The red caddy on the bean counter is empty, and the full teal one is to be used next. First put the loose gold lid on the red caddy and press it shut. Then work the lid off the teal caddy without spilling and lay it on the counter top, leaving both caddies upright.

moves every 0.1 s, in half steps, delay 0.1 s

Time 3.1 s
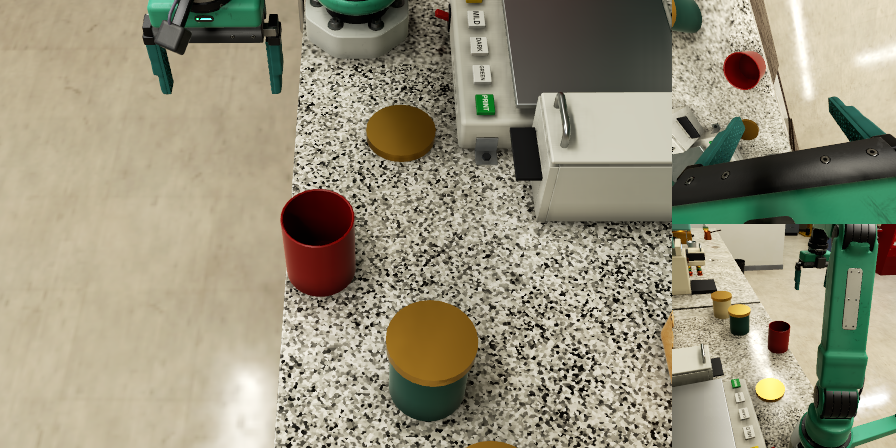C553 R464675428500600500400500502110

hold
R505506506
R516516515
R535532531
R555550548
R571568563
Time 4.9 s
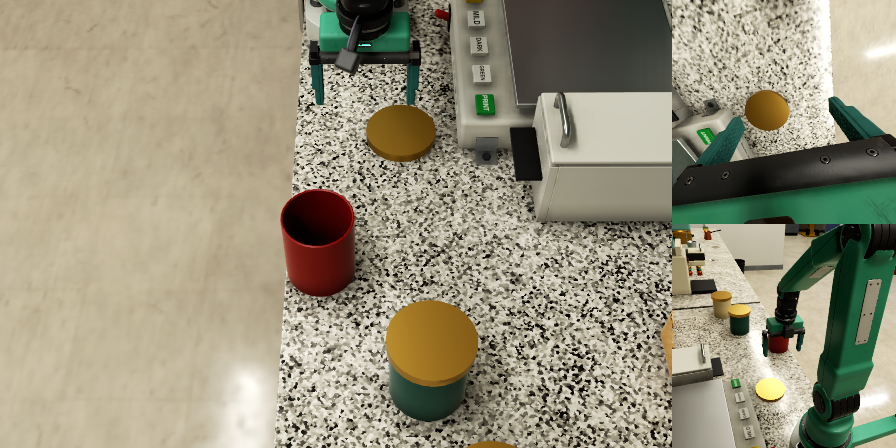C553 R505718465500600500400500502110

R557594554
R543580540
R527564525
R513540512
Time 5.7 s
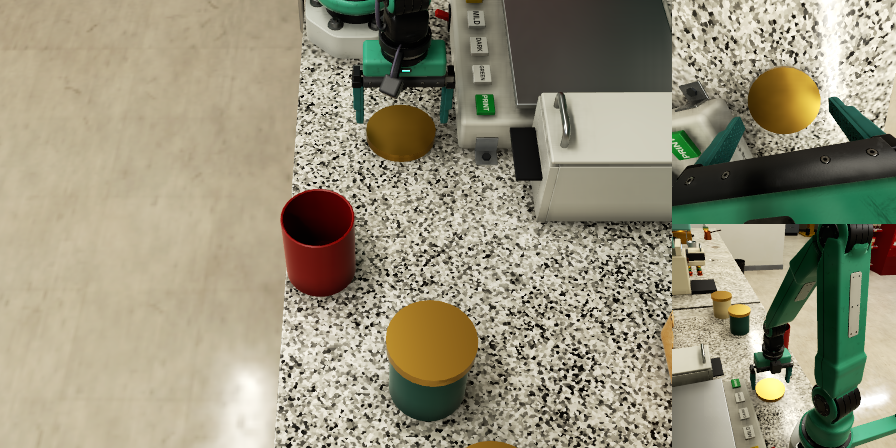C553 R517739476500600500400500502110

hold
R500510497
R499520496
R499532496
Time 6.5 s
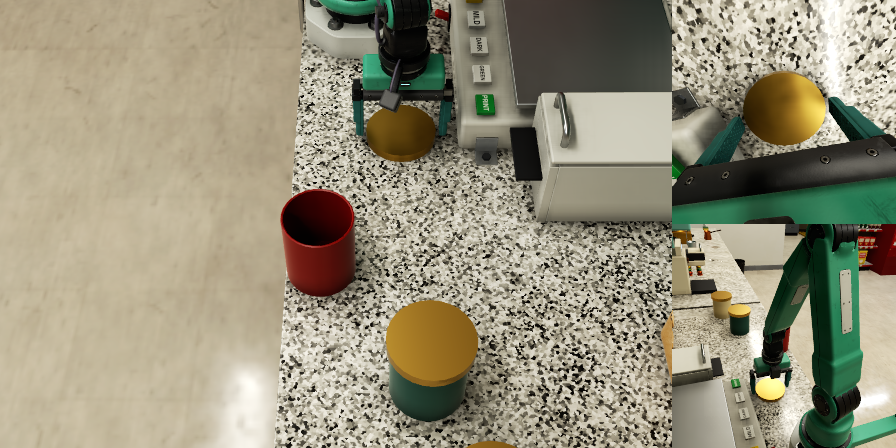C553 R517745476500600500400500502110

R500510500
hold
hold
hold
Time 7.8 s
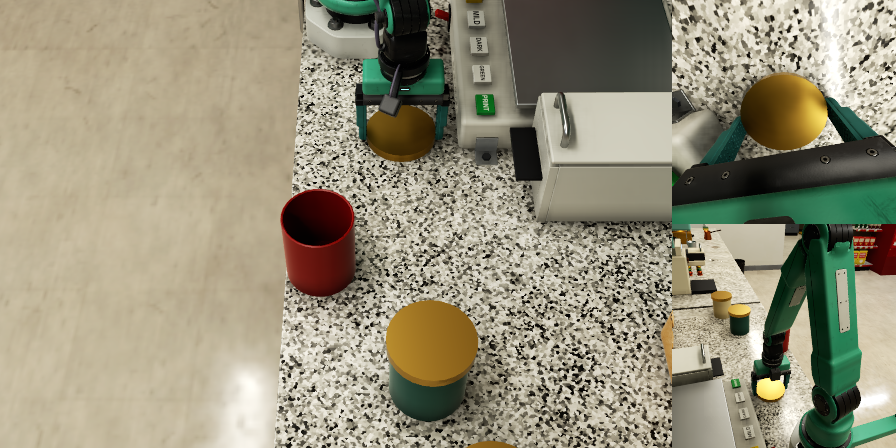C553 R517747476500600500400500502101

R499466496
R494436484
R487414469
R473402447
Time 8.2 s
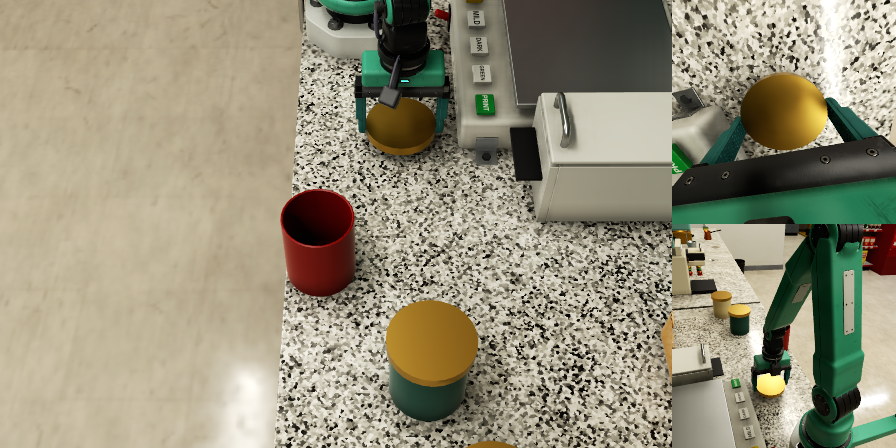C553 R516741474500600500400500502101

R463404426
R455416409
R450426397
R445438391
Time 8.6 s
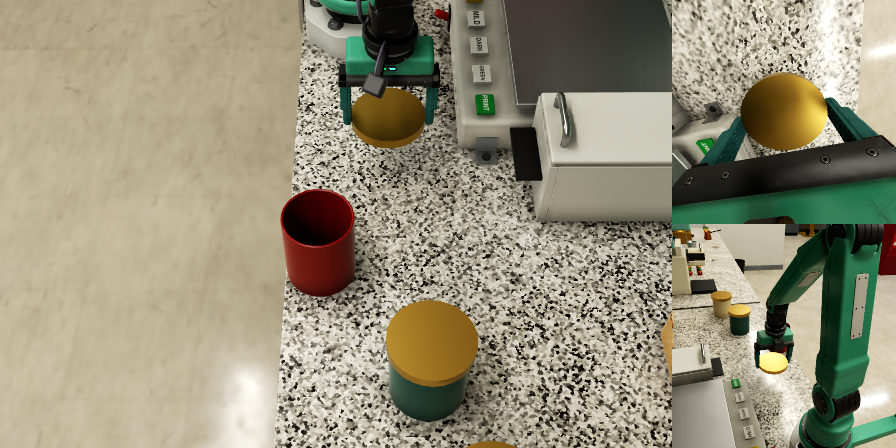C553 R511727464500600500400500502101

R444446387
R442456384
R442464381
R440472380
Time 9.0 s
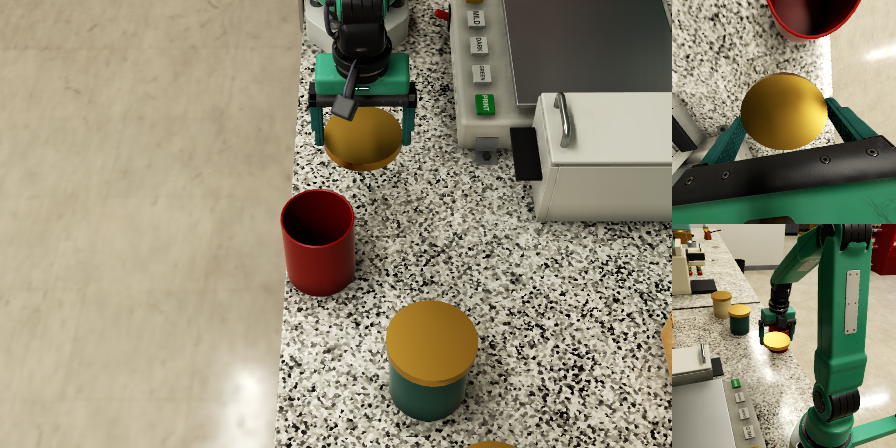C553 R501717444500600500400500502101

R442480381
R445490388
R452500402
R464512428
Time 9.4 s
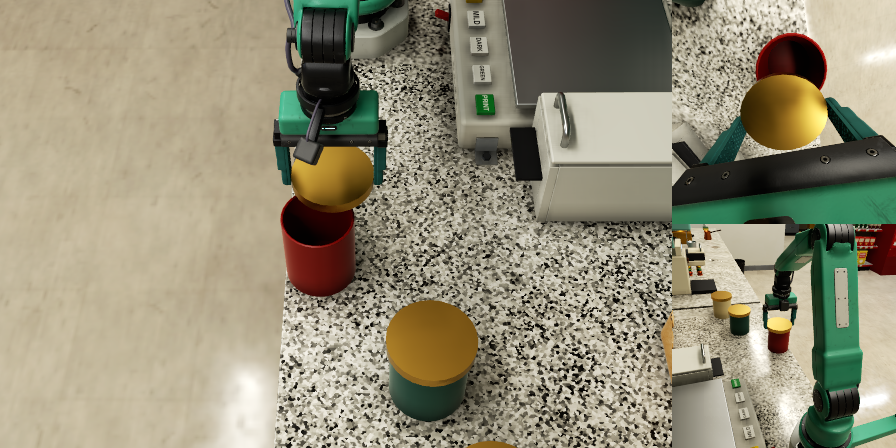C553 R492713425500600501400500502101

R478518453
R489516478
hold
hold
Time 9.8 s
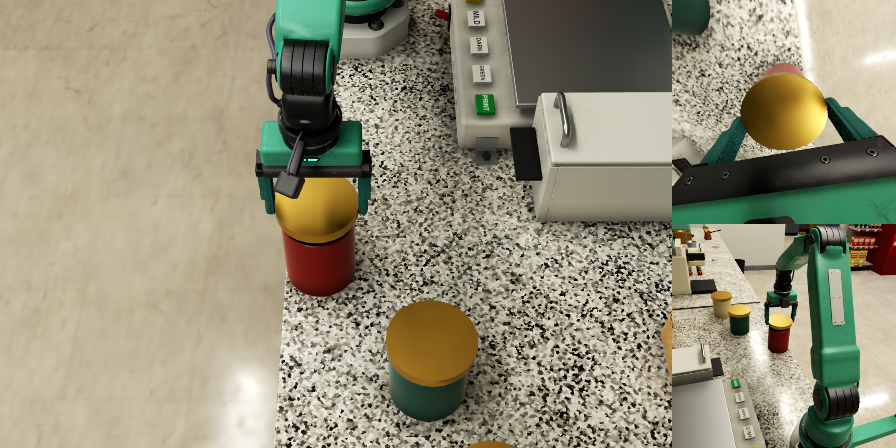C553 R488716417500600500400500502101

hold
R500500500
hold
R501502502494500500500
R502506509486500502500
R503510513480500501500
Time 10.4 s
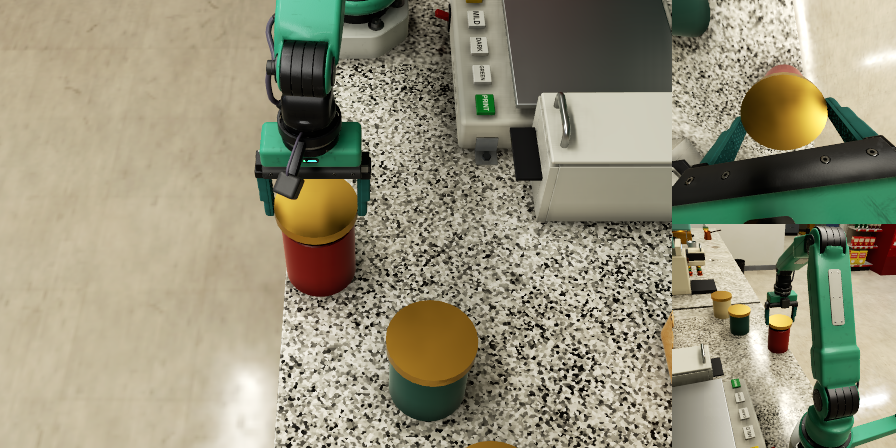C553 R488716417500600499400500502101

R502514511480500501500
R501514504486500502500
R499512496
R499506490
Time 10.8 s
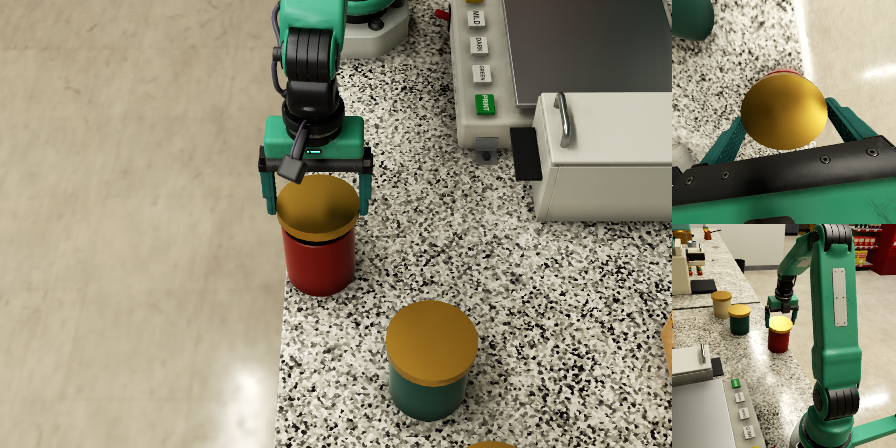C553 R488718418499599489400499502101

R498504489500500500500
R498504489504500499500
R499506493510500499500
R500510497514500498500
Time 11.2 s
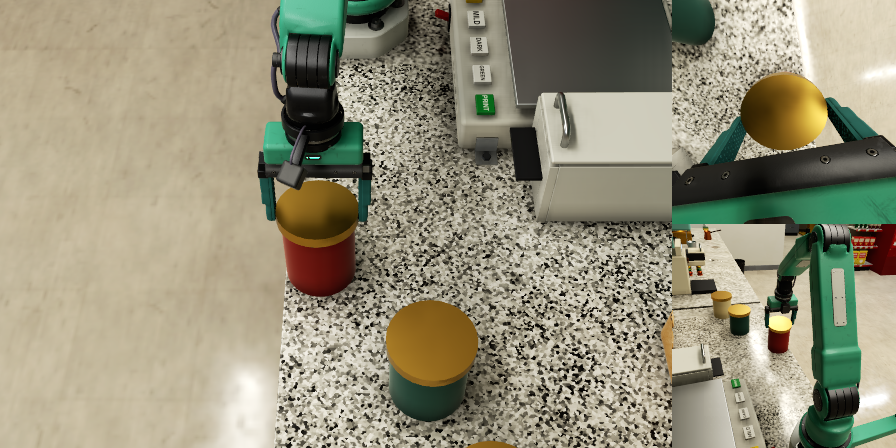C553 R488719417499599489400499502101

R500512500517500498500
R500516503517500498500
R500520503
R500522503
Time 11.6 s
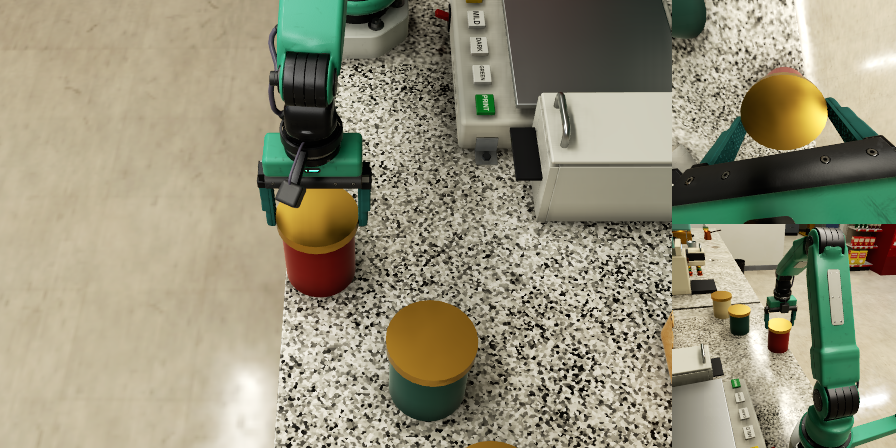C553 R488721417500600497400500502101

R501522502
R500524503
hold
hold
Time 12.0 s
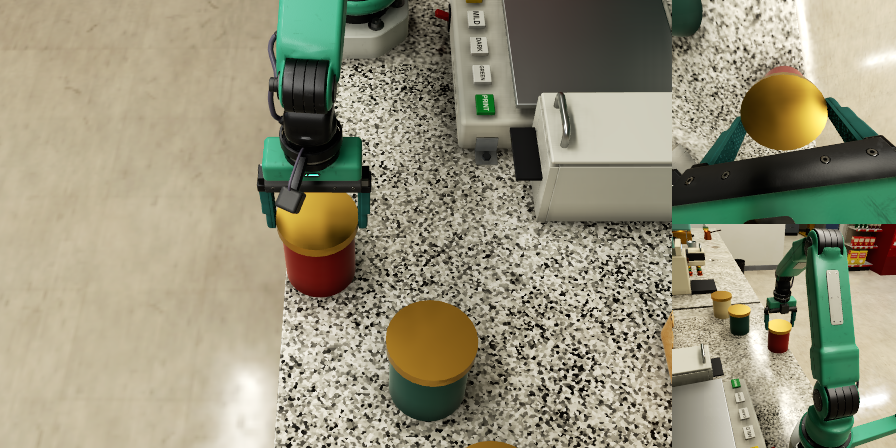C553 R488722417500600499400500502101

hold
R501512502
R501502502503500500510
R501500502
hold
R500498500500500500500
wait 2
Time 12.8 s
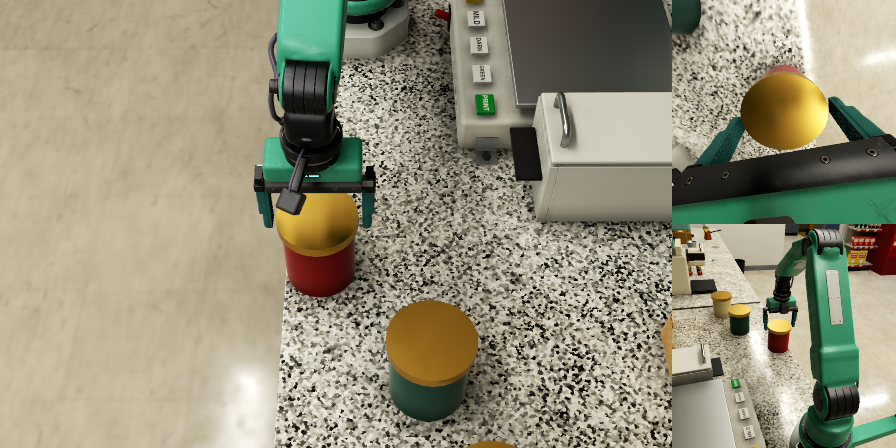C553 R488722417500600500400500502110

hold
R500484500
R503468497
R517452474497498500500
R539446447496494501500
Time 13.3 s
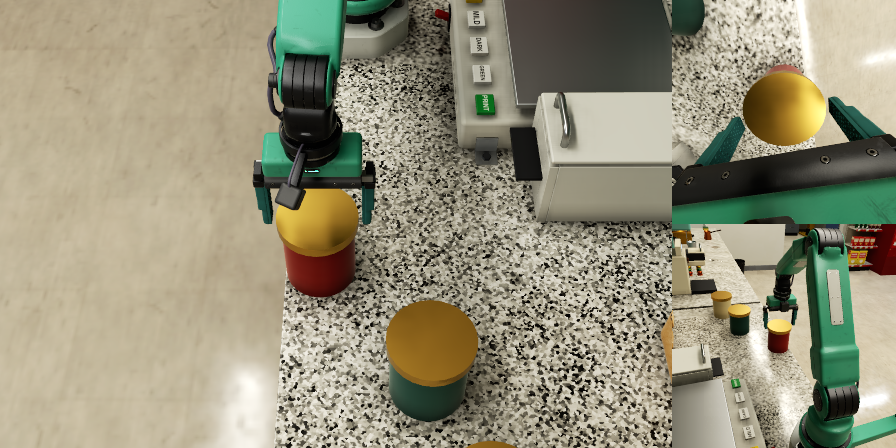C553 R488719417500600500400500502110

R561456418494492500500
R574470399493490501500
R581484389493490501500
R583490385492490499500
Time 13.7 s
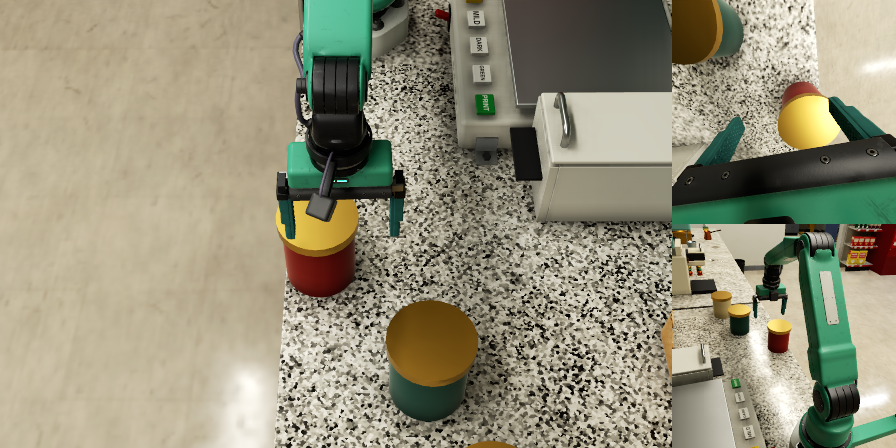C553 R498712404500600497400500498110

R588496384492490499500
R586500386492490499500
R578504392492492499500
R571508404493492498500
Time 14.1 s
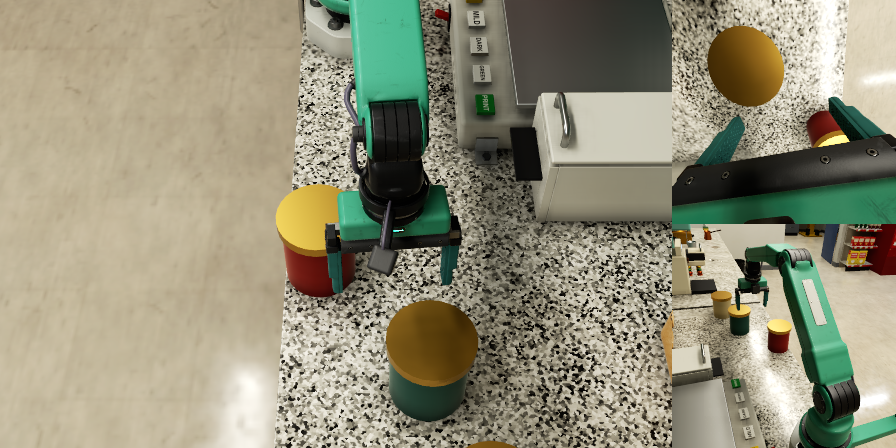C553 R510711387500600493400500493110

R553510427494494500500
R538510449
R520508472
R509504486497498500500
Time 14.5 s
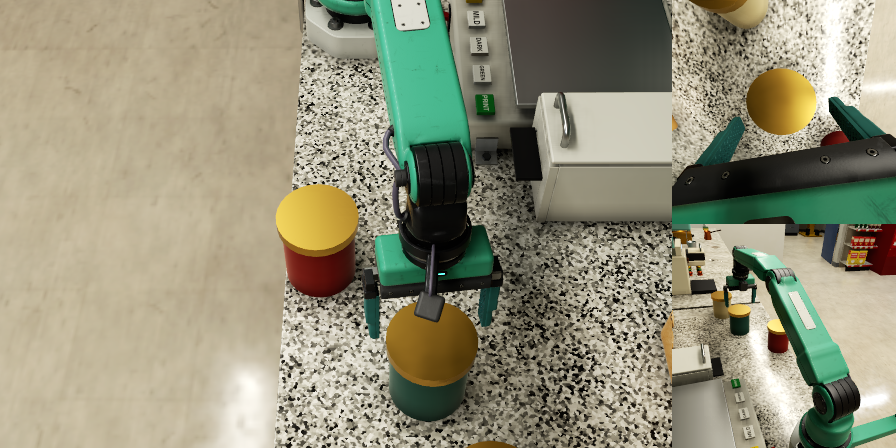C553 R520713373501600491401500489110

hold
hold
hold
R498512501
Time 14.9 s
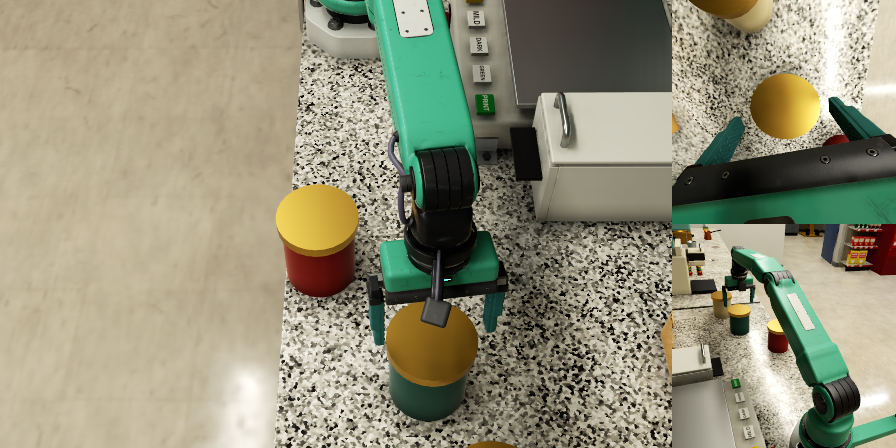C553 R521713372501599490401500488110

R498526504
R498536504
R500538503
R500532500
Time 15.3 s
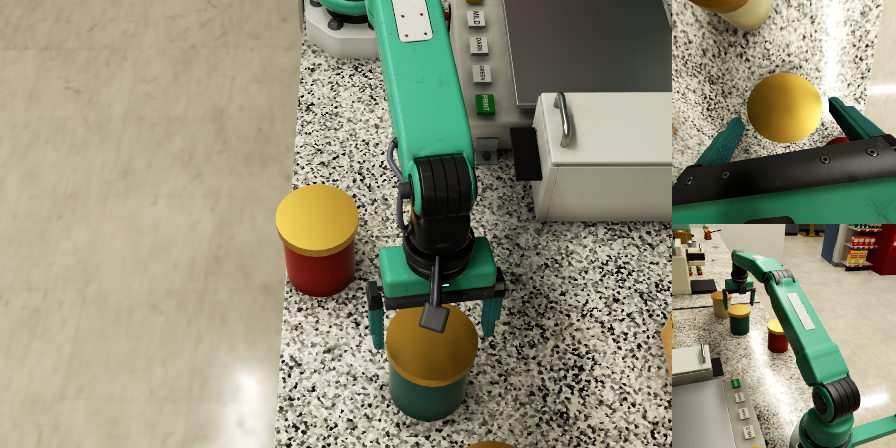C553 R521717373501599490401500488110

R500526500
R500518500
R500512500
hold
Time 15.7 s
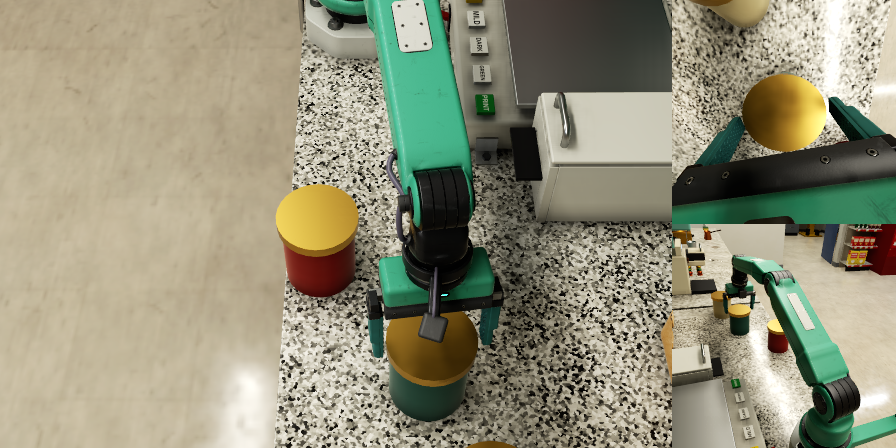C553 R521721373501599490401500488110

R500502500
R500500500500500500478
hold
hold
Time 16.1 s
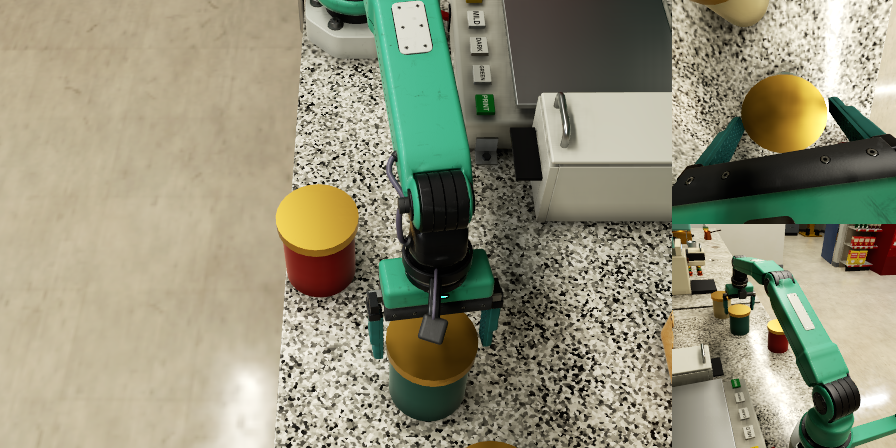C553 R521722373501599490401500488110

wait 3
R500498500500500500490
R500494500
R500492500
R500488500
R500484500
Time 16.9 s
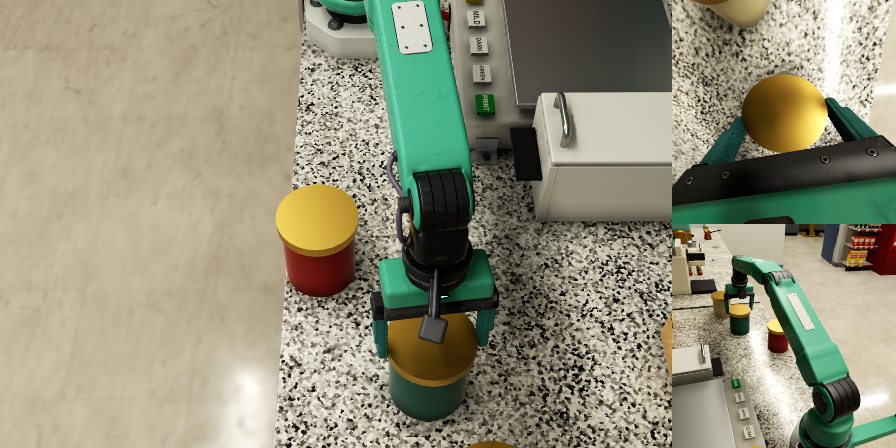C553 R521722373501599490401500488101

R500488500
R500486500
R500484500
R500486500
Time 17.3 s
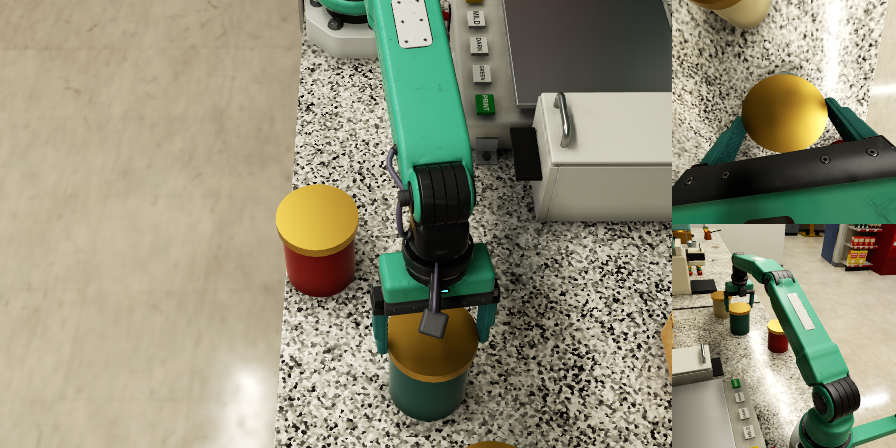C553 R521719372501599490401500488101

hold
hold
hold
hold
R504490507
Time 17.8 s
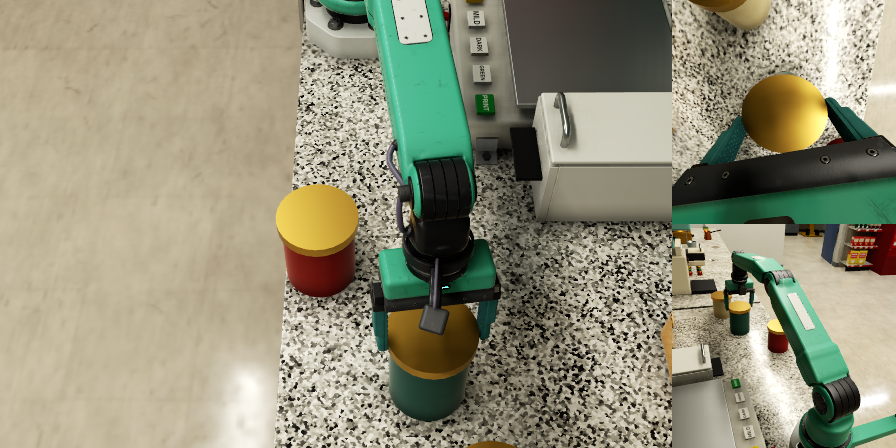C553 R521717372501599490401500488101

R509478516
R524476540500496500500
R537480564500492500500
R552490587500488500500
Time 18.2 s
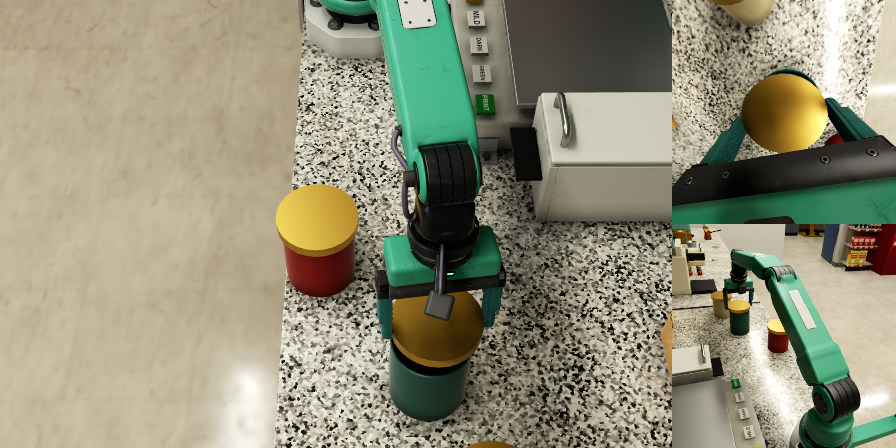C553 R522715375501599490401500488101

R561494606500486500500
R561516606500486500500
R553548594500486500500
R539588569503490500500
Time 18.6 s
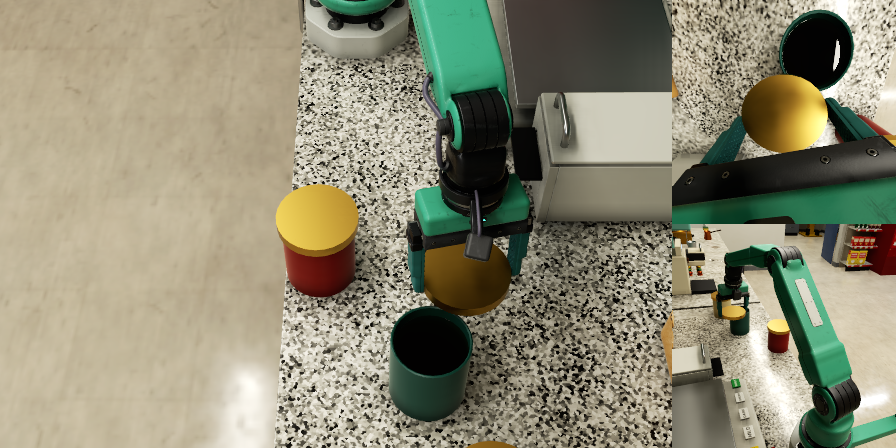C553 R532715392502599489402500480101

R525616544
R514626522501496502500
R506624510500498500500
R501604504
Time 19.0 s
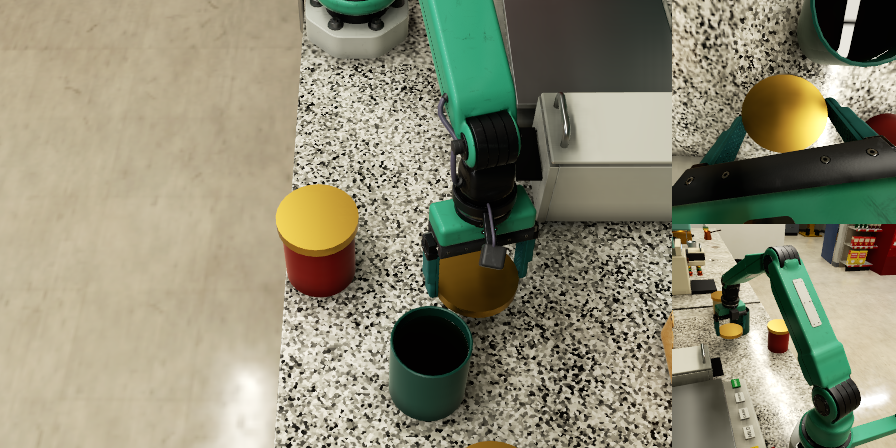C553 R536730399502599490403500476101

R500576503
R500550500
R500530500
R500520500
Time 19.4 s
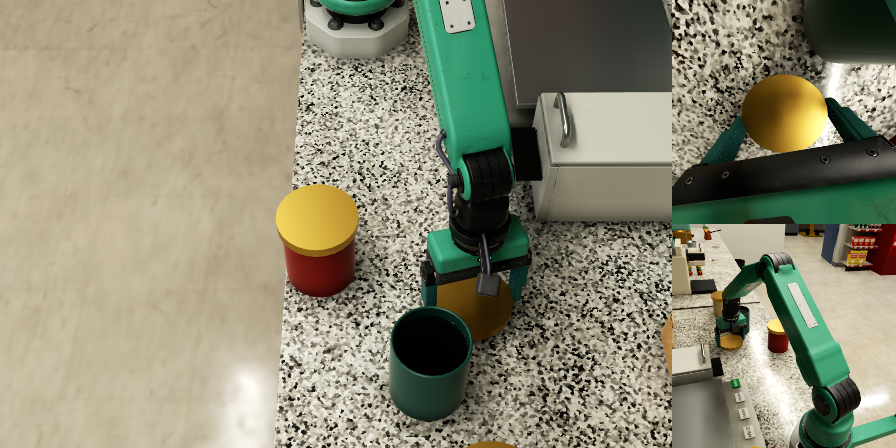C553 R536745400503599490403500476101

hold
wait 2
R500502500500500500510
hold
hold
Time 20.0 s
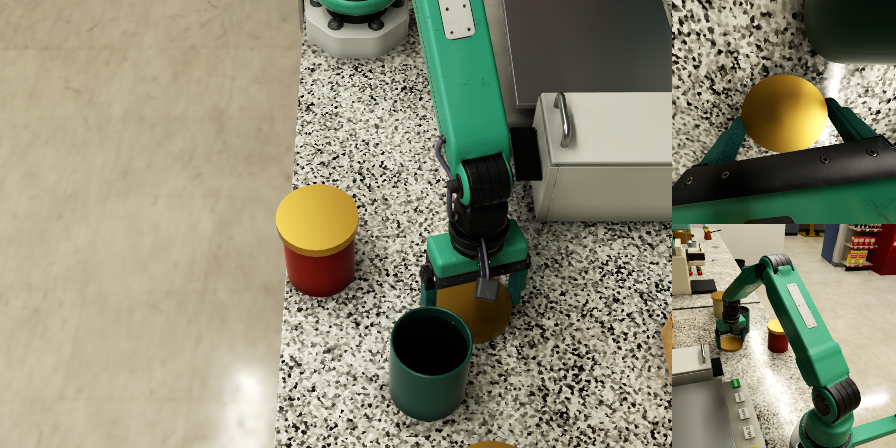C553 R536747400503599490403500476101

hold
R500492500
R500476500
R500448500
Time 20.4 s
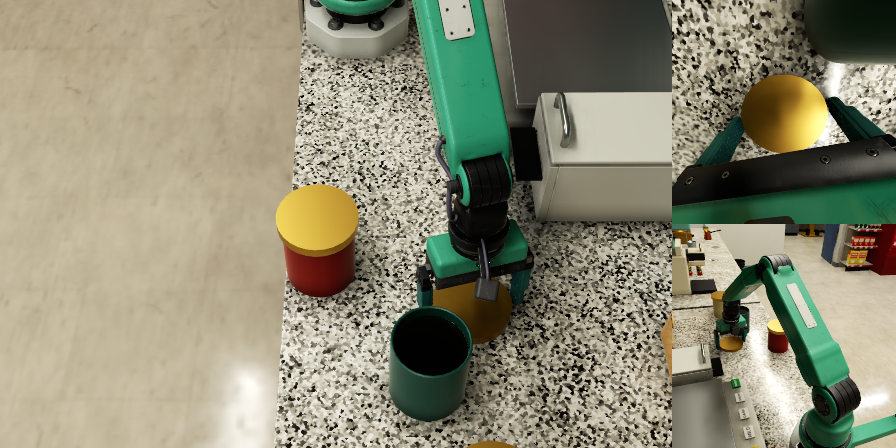C553 R536747400503599490403500476110

R500416503
R498388507
R498370513
R496370517
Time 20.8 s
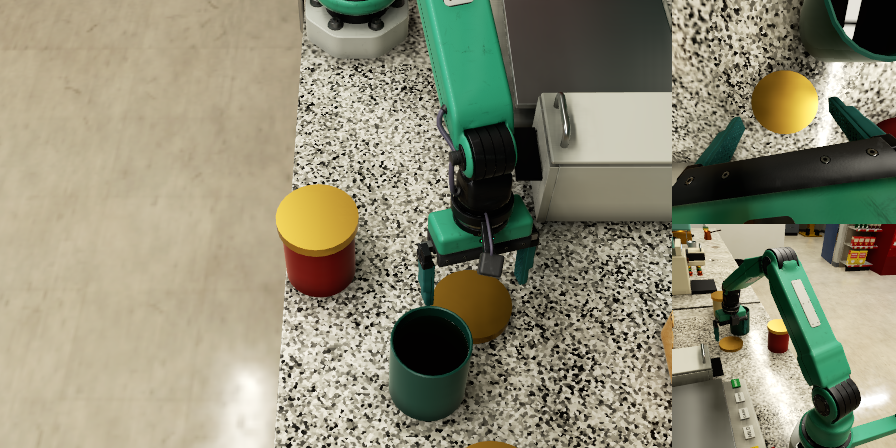C553 R536736400503599490403500476110

R496378517
R496400514
R498426510
R498454507
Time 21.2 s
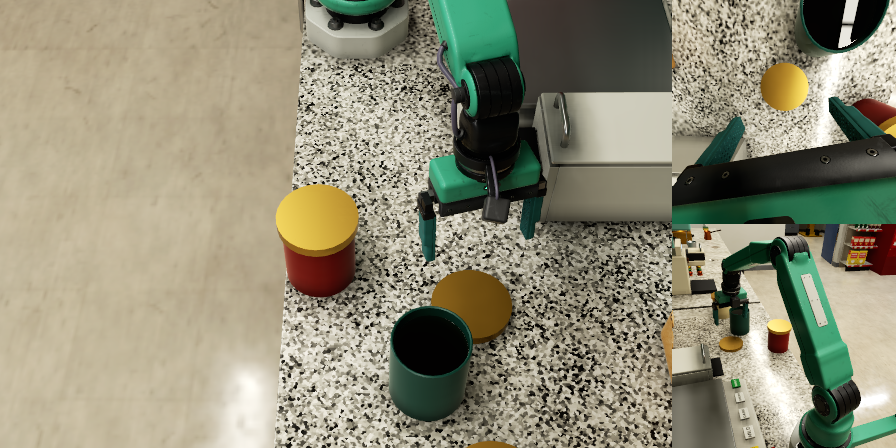C553 R536714403503599490403500476110

hold
hold
hold
hold
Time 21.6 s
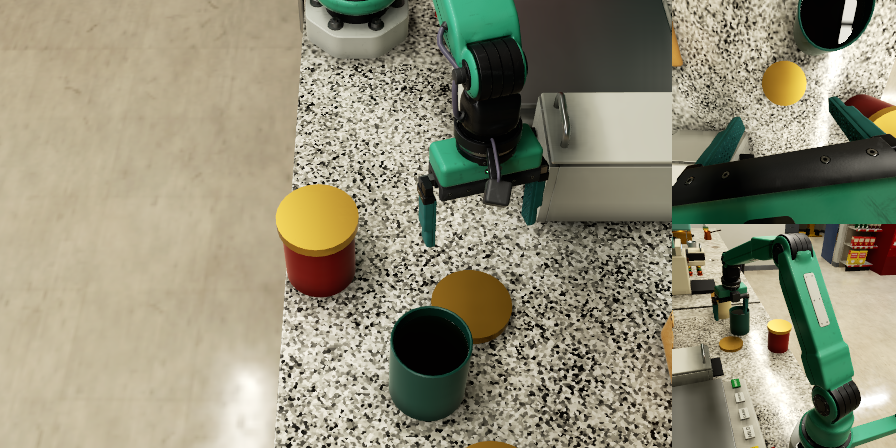C553 R535709403503599490403500476110

hold
hold
hold
hold
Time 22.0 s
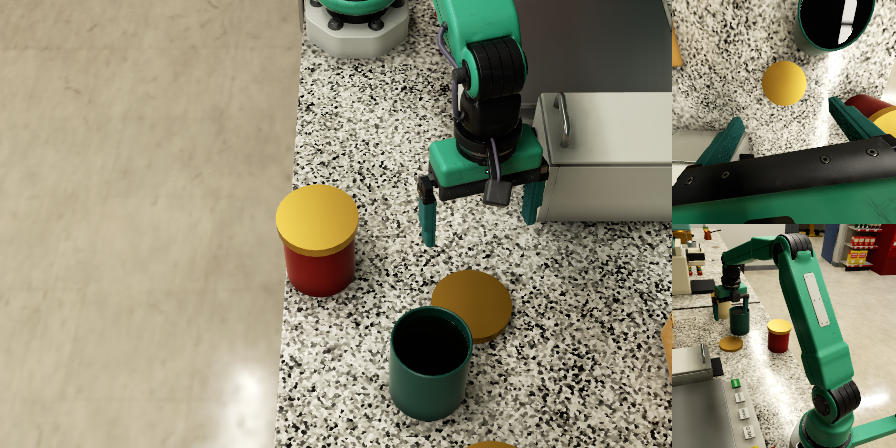C553 R535709403503599490403500476110

hold
hold
hold
hold
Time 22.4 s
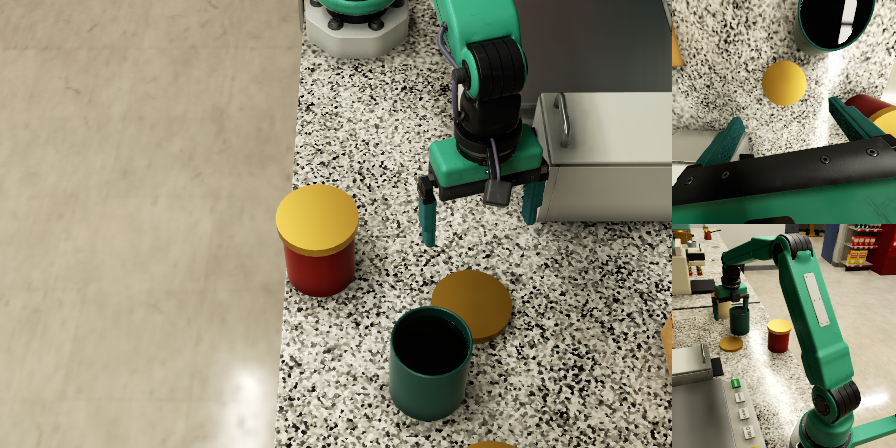C553 R535709403503599490403500476110

done
